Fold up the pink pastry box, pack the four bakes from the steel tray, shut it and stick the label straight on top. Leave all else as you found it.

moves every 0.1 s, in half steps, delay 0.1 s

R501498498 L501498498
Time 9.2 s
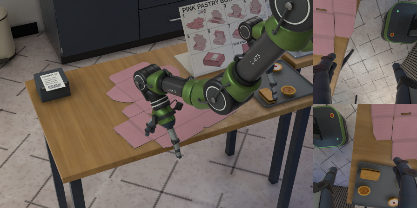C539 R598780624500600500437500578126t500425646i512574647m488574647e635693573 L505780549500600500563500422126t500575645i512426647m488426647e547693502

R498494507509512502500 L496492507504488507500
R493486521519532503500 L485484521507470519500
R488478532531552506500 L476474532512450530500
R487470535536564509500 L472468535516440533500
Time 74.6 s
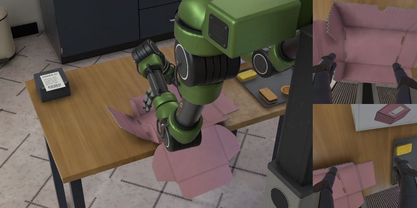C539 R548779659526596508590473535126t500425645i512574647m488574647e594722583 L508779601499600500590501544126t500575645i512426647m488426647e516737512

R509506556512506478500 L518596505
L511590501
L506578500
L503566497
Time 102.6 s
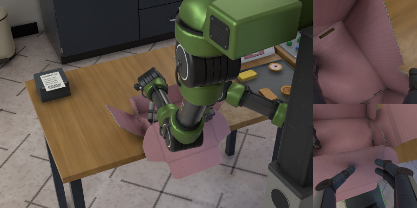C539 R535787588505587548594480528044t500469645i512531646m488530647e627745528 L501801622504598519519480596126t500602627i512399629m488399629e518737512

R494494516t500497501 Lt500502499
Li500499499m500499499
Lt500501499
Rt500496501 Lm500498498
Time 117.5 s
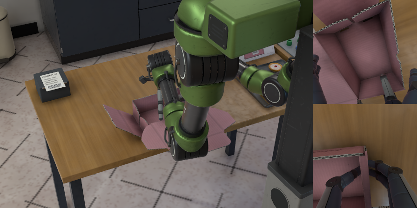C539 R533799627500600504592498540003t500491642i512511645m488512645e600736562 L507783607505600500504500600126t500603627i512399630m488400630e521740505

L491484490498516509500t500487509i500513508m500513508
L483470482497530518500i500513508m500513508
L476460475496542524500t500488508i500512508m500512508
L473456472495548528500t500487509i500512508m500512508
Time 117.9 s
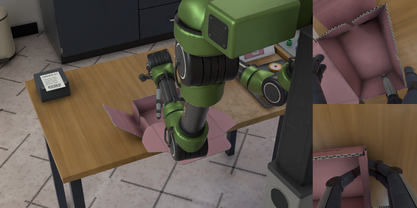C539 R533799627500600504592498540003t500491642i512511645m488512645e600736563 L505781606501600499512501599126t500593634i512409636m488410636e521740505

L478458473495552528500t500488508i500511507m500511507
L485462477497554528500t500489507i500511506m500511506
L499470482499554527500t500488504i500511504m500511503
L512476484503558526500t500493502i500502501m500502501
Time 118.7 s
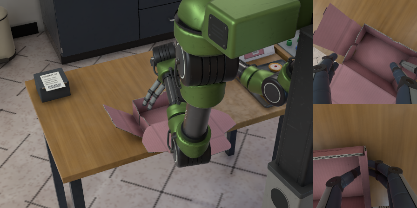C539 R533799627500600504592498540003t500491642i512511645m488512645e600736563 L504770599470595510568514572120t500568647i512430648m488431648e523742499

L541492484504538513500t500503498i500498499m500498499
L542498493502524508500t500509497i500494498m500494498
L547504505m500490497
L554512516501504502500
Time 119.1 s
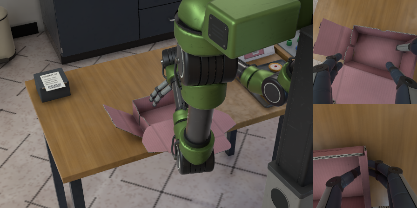C539 R533799627500600504592498540003t500491642i512511645m488512645e600736563 L510769596464591521583520553110t500563647i512436648m488436648e526743494

L563518526
L564522528
Rt500513495i500479489m500484492 L555524526
L540522518
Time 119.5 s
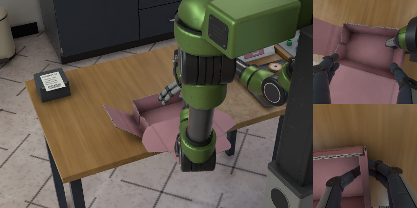C539 R533799627500600504592498540003t500491642i512511645m488511645e600736563 L520772600464591522583521551119t500569646i512432647m488432647e527743496

L526522509
L516520504
L507518502
L504514501
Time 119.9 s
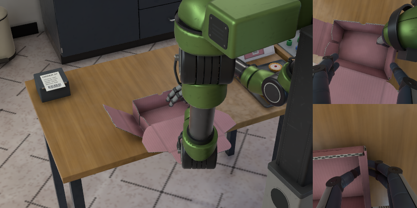C539 R533799627500600504592498540003t500491642i512511645m488511645e600736563 L526775603464591522583521551119t500569646i512432647m488432647e529742498

hold
hold
hold
L499508496
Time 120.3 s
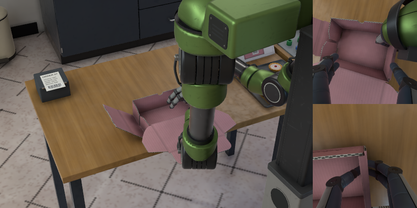C539 R533799627500600504592498540003t500491642i512511645m488511645e600736563 L527777603464591522583521551119t500569646i512432647m488432647e529742497

Rt500511496i500480489 L497516497
L495524495
L492526494
L489534491
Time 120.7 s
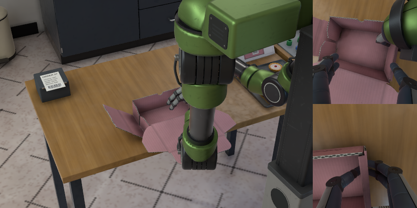C539 R534799627500600504592498540004t500491642i512511645m488511645e600736563 L526779603464591522583520551120t500569646i512432647m488432647e528742497

Rt500510496i500482490m500486493 L487540489
Ri500482491m500487493 L487544489
Rt500510496i500483491 L487548489t500497501
L489548489
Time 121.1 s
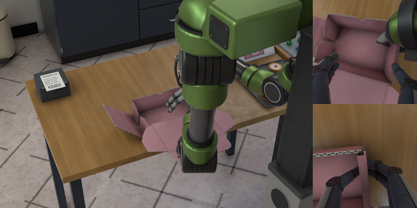C539 R534799627500600504592498540004t500490643i512511644m488511644e600735563 L525781602467591526584515552123t500572644i512432647m488432647e528743494

Rm500488494 Lt500494503
hold
Lt500491504
L496536493t500490505
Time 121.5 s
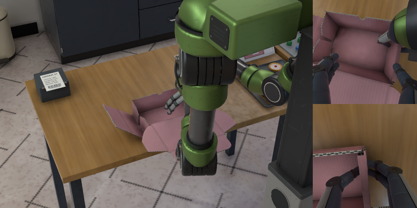C539 R534800627500600504592498540004t500490643i512511644m488511644e600735563 L524782602470591528585512552125t500574643i512432647m488432647e527743493

L499528496t500488505
L504512499t500486506
L511494503t500484505
L509480504t500485505
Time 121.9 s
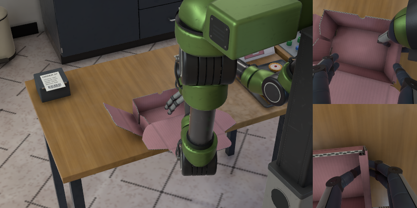C539 R534800627500600504592498540004t500490643i512510644m488511644e600735563 L525782602470591527585512552125t500574644i512432647m488432647e527743493

L504468501t500488503
Rt500513495i500482491m500487494 L495458495
Rt500515494m500487494 L489456491
L490470493t500505499
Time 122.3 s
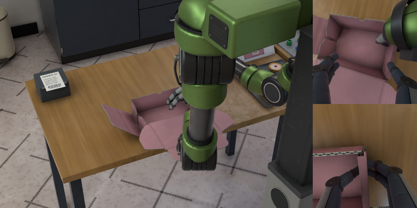C539 R533800627500600503592498540004t500489643i512510644m488510644e600736563 L526777603465591523584519551112t500561648i512432647m488432647e528743497

Lt500509498
Lt500509497
hold
Rt500514495i500483492m500488495
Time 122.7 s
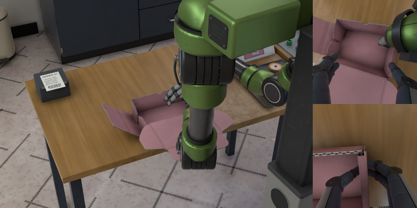C539 R534800627500600504592498540004t500489643i512510644m488510644e600736562 L524774602464591522583521551118t500567647i512432647m488432647e528742497

L497498497t500497500i500503500m500504500
L475490492500500494500t500488500i500511500m500512500
Rt500512495i500484492m500490495 L449482489503502487500
Rt500511496i500485493m500491496 L423474484503502481500t500489499i500510499m500511499
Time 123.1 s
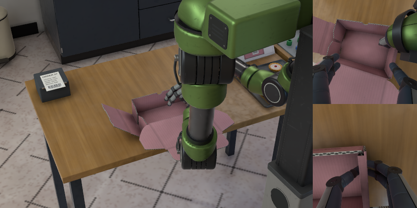C539 R534800627500600504592498540004t500489644i512510644m488510644e600736562 L522773602466591522584519551105t500562646i512439647m488439647e527742497

Rt500509496i500486493m500492496 L407472480504504476500t500489500i500510500m500511500
Rt500509497i500487494 L397468479505504474500t500489500i500511500m500512500
Rm500493497 L390468479506504471500t500488500i500512500m500513500
L386470478506502471500t500489500i500511500m500512500
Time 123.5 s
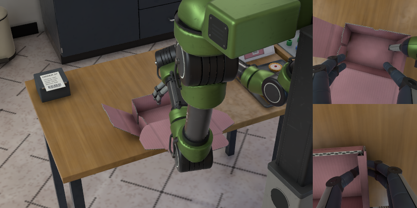C539 R534800627500600504592498540004t500489644i512510644m488510644e600736563 L509769599477594524586508550083t500550646i512449647m488451647e523742496

Rt500509497i500488494 L383474477506502471500t500488500i500511500m500512500
L383482475507502473500t500488500i500512500m500511500
Rt500508497m500494497 L378492472510502476500t500495500i500511500m500505500
Ri500488495 L369506468512500476500t500495500i500505500m500505500
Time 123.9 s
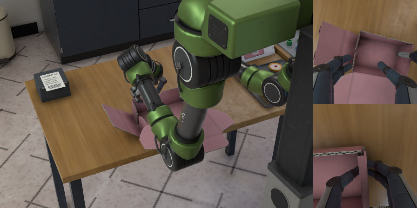C539 R534800627500600504592498540004t500488644i512510644m488510644e600736562 L490764595495596529587490548056t500536646i512462647m488465647e516741499

L357516463514498475500m500502500
L348528462514494475500t500490498i500506499m500508499
L345538458514492475500t500496499i500504499m500502499
L356546461514492477500t500501500i500501500m500500501
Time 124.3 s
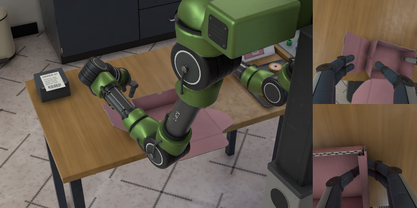C539 R534799627500600504592498540005t500488644i512510644m488510644e600736562 L466766590509593536584474547044t500531645i512468647m488469647e505739500

R502502499 L374550467514492477500m500498501
L409554478514492477500
L443558489513494480500
L477568500513496480500
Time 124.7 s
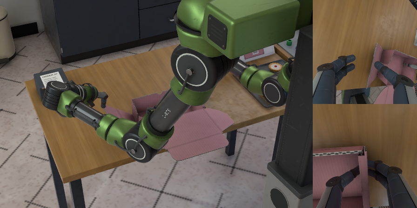C539 R534800627500600504592498540005t500489644i512510644m488510644e600736562 L444775584520587545577457548044t500531645i512470647m488470647e490733502

Rt500509497i500487494m500493497 L501572510512498482500
L519560517512500482500
L529538523510500485500
L545518527510500485500
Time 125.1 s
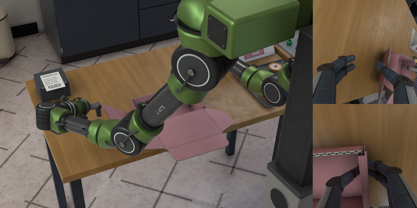C539 R534800627500600504592498540004t500489644i512510644m488510644e600736562 L442787586530580552570445545044t500531645i512470647m488470647e483729504

L557504532510500485500
L569482532510502485500
L576462535510506485500
L580448534509508487500
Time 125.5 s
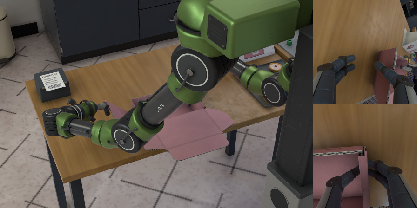C539 R534800627501600504592498540004t500489644i512510644m488510644e600736562 L450788591537574556565436541044t500531645i512470647m488470647e485729506

L586448534508510485500
L593458536510510485500
L596472539510510483500
L592488539506512486500
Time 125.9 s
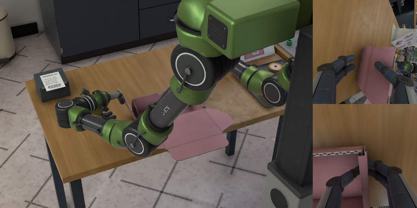C539 R534800627501600504592498540004t500489644i512510644m488510644e600736562 L464780597546567558561429535044t500531645i512470647m488470647e492733505

L578498534502514491500
L562514528495518497500t500501500
L546526524489520505500
L535528519483520515500t500503501
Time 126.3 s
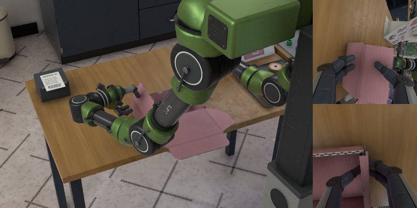C539 R534800627501600504592498540004t500489644i512510644m488510644e600736562 L478779603555563555559424529043t500530645i512470647m488470647e496733508

L527520513478518527500
L521512509472514539500
L519510507468512548500
L516516506465508551500
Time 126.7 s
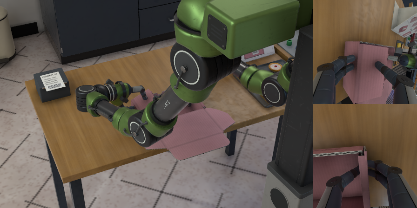C539 R534800627501600504592498540004t500489644i512510645m488511644e600736562 L482783606551576541571436530046t500532646i512470647m488468647e496731514

L514522504466506549500
L512528505467504545500
Rt500508497i500488495m500494498 L509530504472504541500m500502499
L507530502475502538500
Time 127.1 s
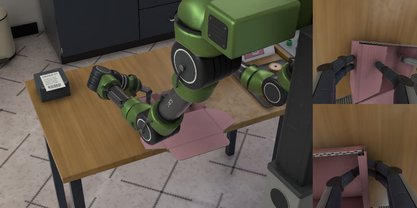C539 R534800627501600504592498540004t500489644i512510644m488510644e600736562 L484787607526595520588469537047t500533646i512469647m488469647e502731517

L507530502479500535500
L506528500481500530500t500499500m500502500
L506526500486500525500
L504518499492500515500
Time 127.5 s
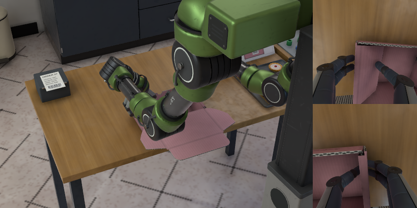C539 R534799627500600504592498540005t500489644i512510645m488511645e600736562 L485791607509599509592489538046t500533646i512469647m488469646e505731519

L501510498496500507500
Lm500502500
Li500501500
Lt500499499
